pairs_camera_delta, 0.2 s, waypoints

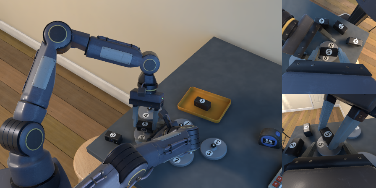R 26 139 1667, -56 0 83, 68 -57 46, 89. L 13 107 1643, -6 95 29, -94 -15 29, 59. Camera 2162, -11 -70 -70

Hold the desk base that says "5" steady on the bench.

R: position x=+1 y=+2 z=+2 rotation rx=-0.3 ry=+0.3 rz=+0.2 grip=-16 | L: position x=-1 y=+1 z=-1 rotation rx=-0.5 ry=+0.0 rz=+0.3 grip=-12
